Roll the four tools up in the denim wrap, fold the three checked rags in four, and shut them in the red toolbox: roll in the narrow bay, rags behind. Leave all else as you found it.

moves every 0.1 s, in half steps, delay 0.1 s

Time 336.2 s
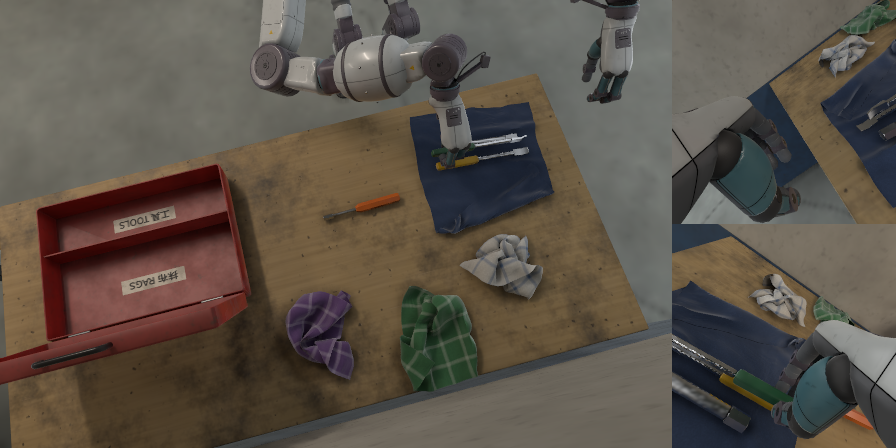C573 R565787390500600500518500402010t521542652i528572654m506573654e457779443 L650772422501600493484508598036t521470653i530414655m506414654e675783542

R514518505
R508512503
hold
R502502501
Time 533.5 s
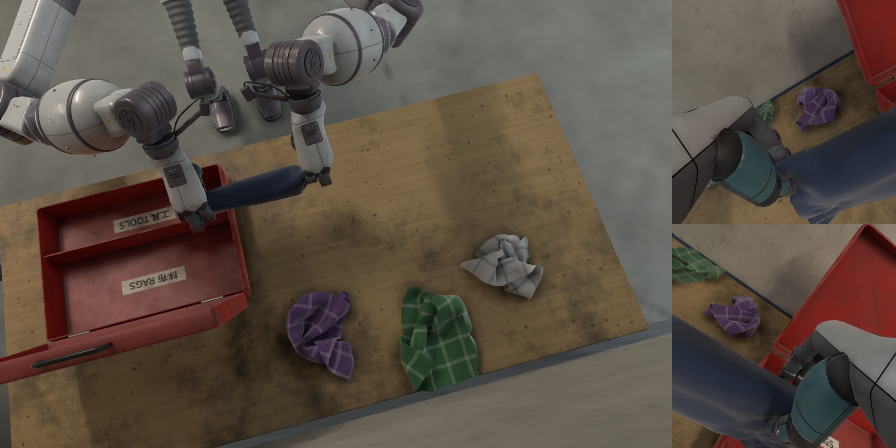C573 R424752342500600500526500403037t520523653i530581655m506581655e312742394 L483749358500600499465501594000t523455654i531435655m508437655e528756464

B500490500
B500490500
B500490500
B500489500
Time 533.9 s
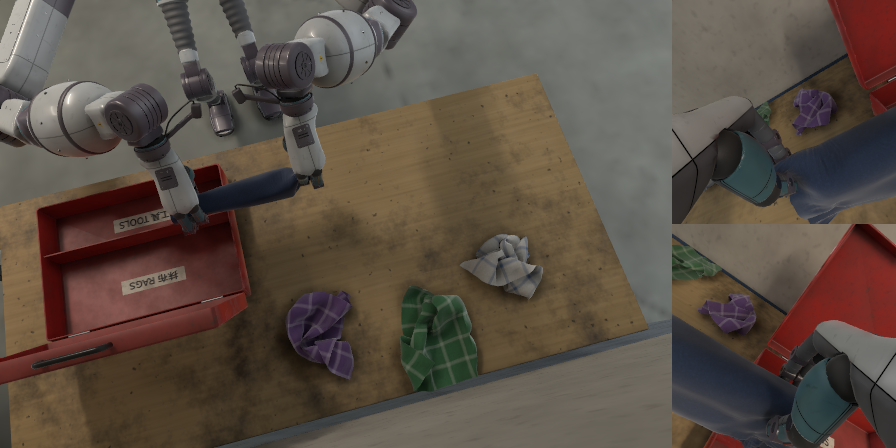C573 R420752341500600500526500403037t520523653i530581655m506581655e310742394 L479749357500600499465501594000t523455654i531435655m508437655e525756463

B500489500
B500488500
B500488500
B500488500
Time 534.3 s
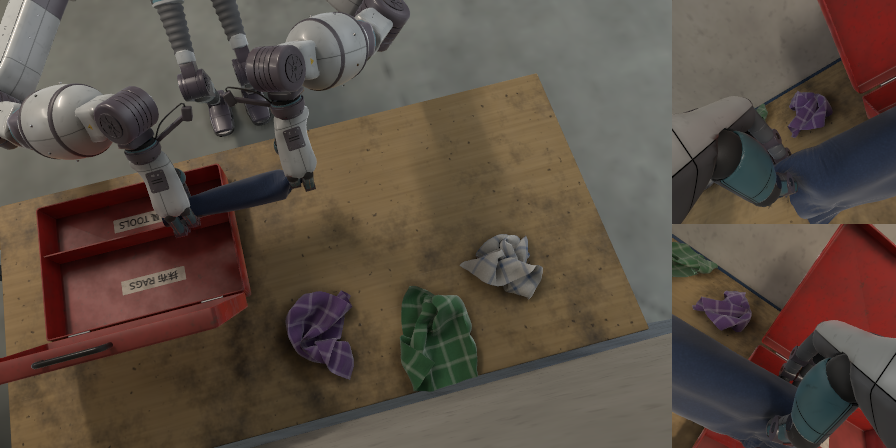C573 R416752340500600500526500403037t520523653i530581655m506581655e305742392 L475749356500600499465501594000t523455654i531435655m508437655e521756461

B500489500
B500489500
B500488501
B500488500
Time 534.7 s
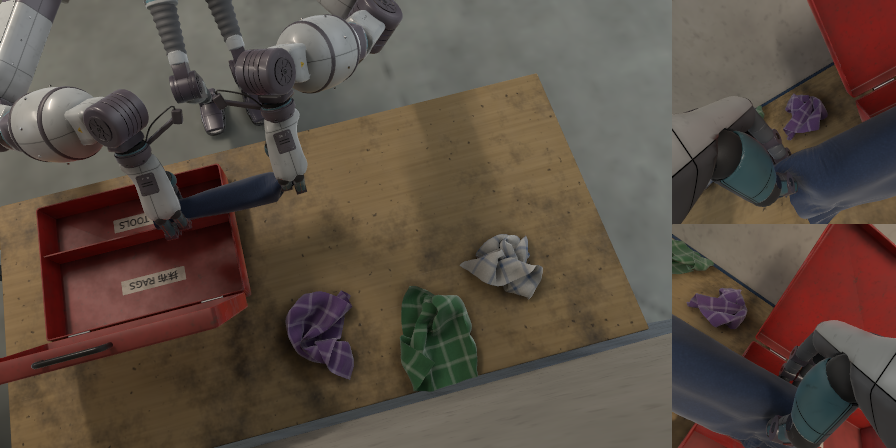C573 R411752338500600500526500403037t520523653i530581655m506581655e301742391 L470749355500600499465501594000t523455654i531435655m508437655e516756460

B500488500
B500489500
B500489500
B500489500
